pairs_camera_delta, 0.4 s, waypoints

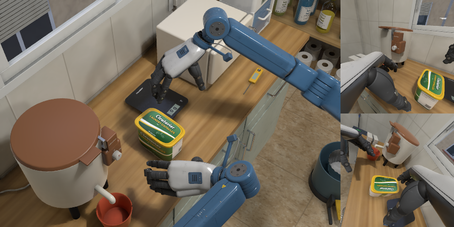R 34 -75 1431, 1 64 77, -95 26 -20, 136, tips 21 -13 176, 30 146 178, 6 145 178, -18 146 173, -40 145 147. L 8 163 1336, -30 -3 95, 95 -7 29, 133, tips 21 12 176, 30 -139 180, 6 -145 178, -18 -145 173, -40 -143 148. Camera 2173, 0 -64 -77

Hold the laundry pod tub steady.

R: position x=-39 y=+27 z=+5 rotation rx=-0.3 ry=-8.0 rz=-9.5 thumb thumb_x=+0 thumb_y=+0 thumb_z=+0 index index_x=+0 index_y=+0 index_z=+0 middle middle_x=+0 middle_y=+0 middle_z=+0 ring ring_x=+0 ring_y=+0 ring_z=+0 little little_x=+0 little_y=+1 little_z=+0 | L: position x=+18 y=-8 z=+49 rotation rx=+10.7 ry=-6.7 rz=-7.2 grip=-1 thumb thumb_x=+1 thumb_y=-1 thumb_z=+1 index index_x=+0 index_y=-7 index_z=-2 middle middle_x=+0 middle_y=+0 middle_z=+0 ring ring_x=+0 ring_y=+1 ring_z=+0 little little_x=+0 little_y=-1 little_z=+0
